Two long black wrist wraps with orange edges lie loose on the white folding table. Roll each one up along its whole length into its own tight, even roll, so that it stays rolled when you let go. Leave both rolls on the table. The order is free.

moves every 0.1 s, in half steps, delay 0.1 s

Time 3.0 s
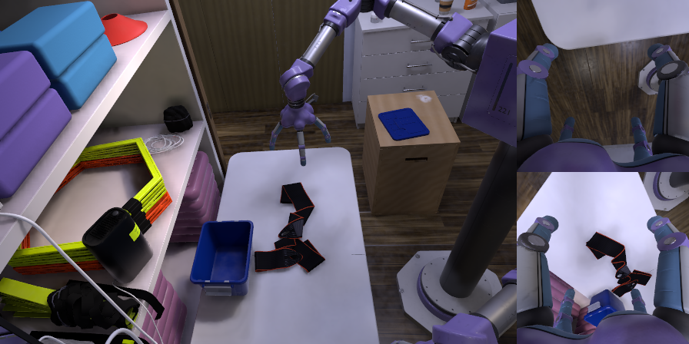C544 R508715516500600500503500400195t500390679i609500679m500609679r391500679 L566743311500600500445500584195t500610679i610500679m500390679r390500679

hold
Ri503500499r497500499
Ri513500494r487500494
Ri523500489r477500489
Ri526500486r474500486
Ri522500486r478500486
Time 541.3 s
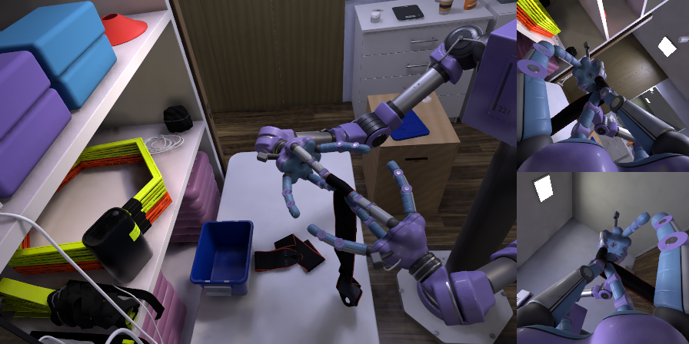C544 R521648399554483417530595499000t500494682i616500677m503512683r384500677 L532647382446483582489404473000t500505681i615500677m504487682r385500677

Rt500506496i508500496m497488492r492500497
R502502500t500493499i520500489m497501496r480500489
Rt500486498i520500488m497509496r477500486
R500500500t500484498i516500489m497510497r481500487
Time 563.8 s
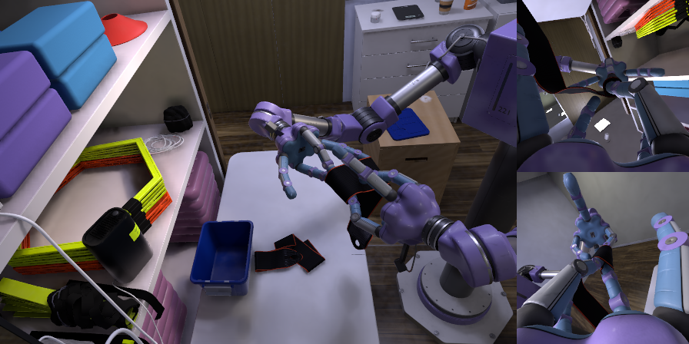C544 R521643399554507416482598496000t500489682i615500677m503506682r385500677 L535643386446521582425533443023t500522679i646500658m500479679r355500658

L500500500500500500500
hold
L500500500
hold
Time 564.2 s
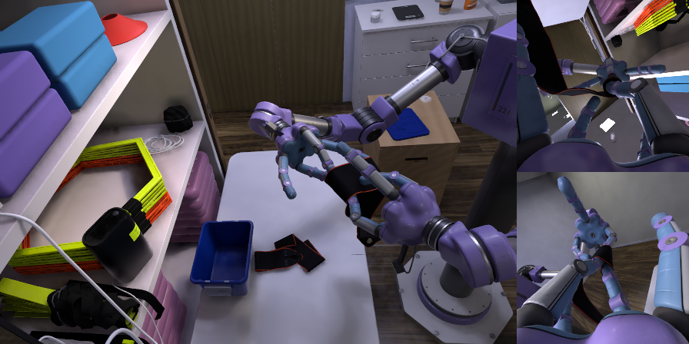C544 R521643399554507416482598496000t500489682i615500677m503506682r385500677 L535643386446521582424530442023t500522679i646500658m500479679r355500658

hold
hold
hold
hold
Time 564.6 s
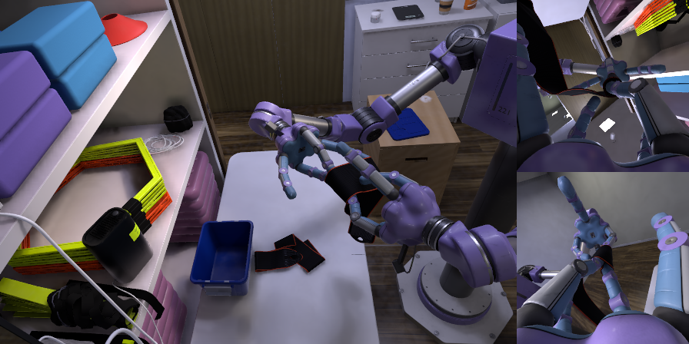C544 R521643399554507416482598496000t500489682i615500677m503506682r385500677 L535643386446521582424530442023t500522679i646500658m500479679r355500658

hold
hold
hold
hold
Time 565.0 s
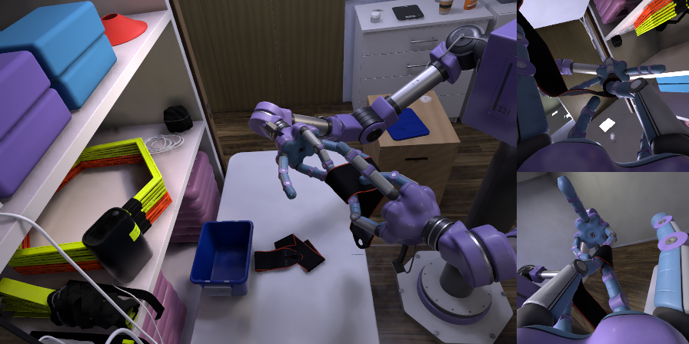C544 R521643399554507416482598496000t500489682i615500677m503506682r385500677 L535643386446521582424530442023t500522679i646500658m500479679r355500658

hold
hold
hold
hold
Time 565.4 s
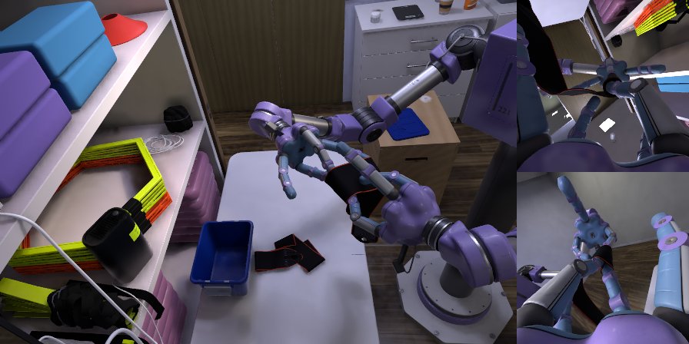C544 R521643399554507416482598496000t500489682i615500677m503506682r385500677 L535643386446521582424530442023t500522679i646500658m500479679r355500658

hold
hold
hold
hold
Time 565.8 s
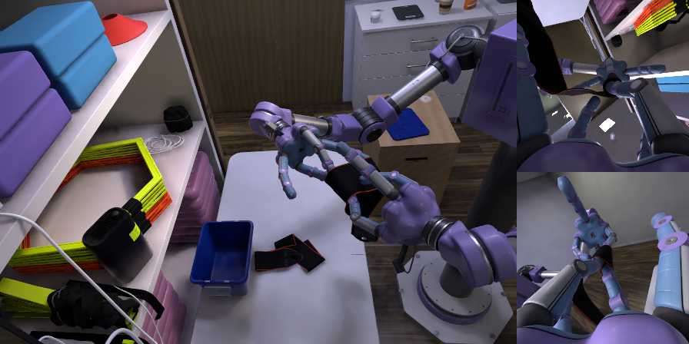C544 R521643399554507416482598496000t500489682i615500677m503506682r385500677 L535643386446521582424530442023t500522679i646500658m500479679r355500658

hold
hold
hold
hold
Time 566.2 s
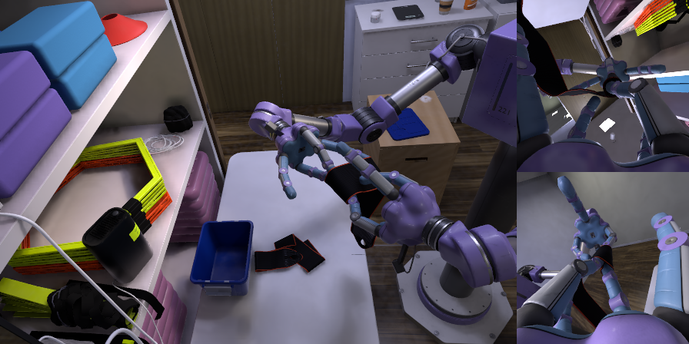C544 R521643399554507416482598496000t500489682i615500677m503506682r385500677 L535643386446521582424530442023t500522679i646500658m500479679r355500658

hold
hold
hold
hold
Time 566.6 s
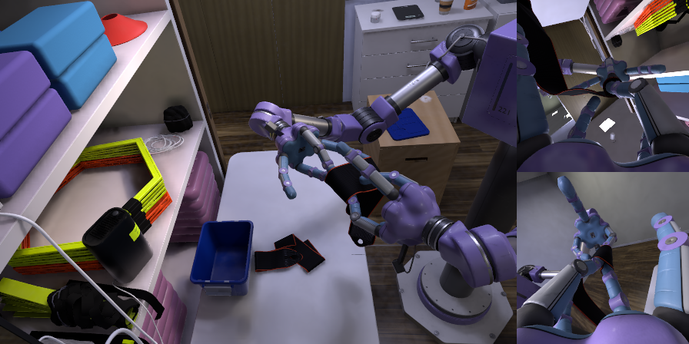C544 R521643399554507416482598496000t500489682i615500677m503506682r385500677 L535643386446521582424530442023t500522679i646500658m500479679r355500658

hold
hold
hold
hold
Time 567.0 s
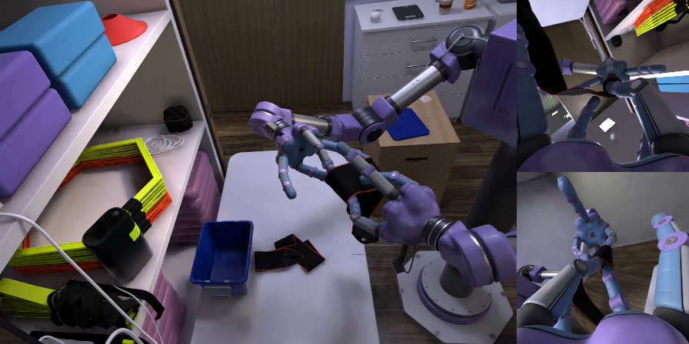C544 R521643399554507416482598496000t500489682i615500677m503506682r385500677 L535643386446521582424530442023t500522679i646500658m500479679r355500658

hold
hold
hold
hold
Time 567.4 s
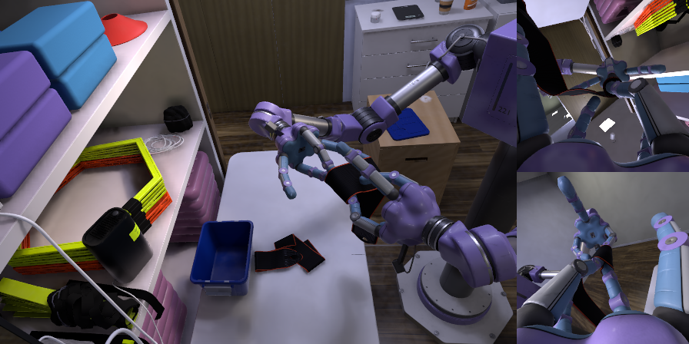C544 R521643399554507416482598496000t500489682i615500677m503506682r385500677 L535643386446521582424530442023t500522679i646500658m500479679r355500658

hold
hold
hold
hold
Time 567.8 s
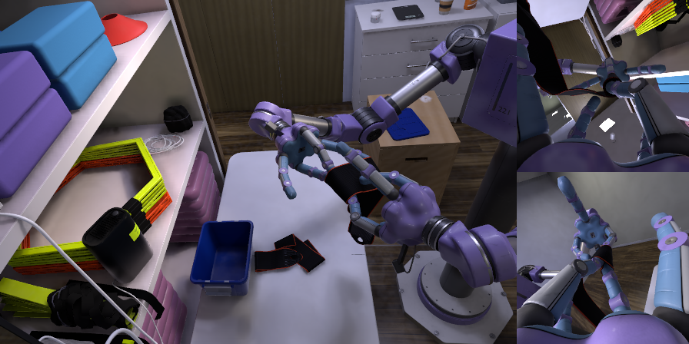C544 R521643399554507416482598496000t500489682i615500677m503506682r385500677 L535643386446521582424530442023t500522679i646500658m500479679r355500658

hold
hold
hold
hold
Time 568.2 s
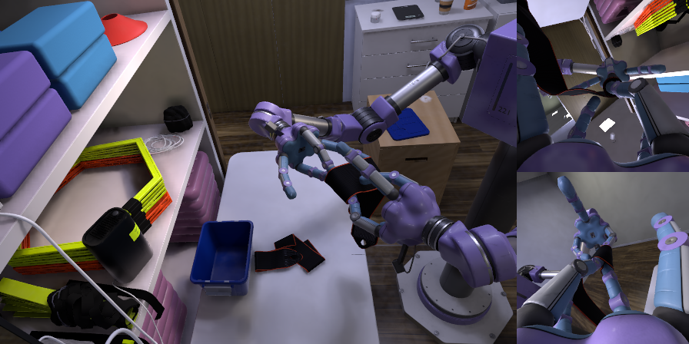C544 R521643399554507416482598496000t500489682i615500677m503506682r385500677 L535643386446521582424530442023t500522679i646500658m500479679r355500658

hold
hold
hold
hold
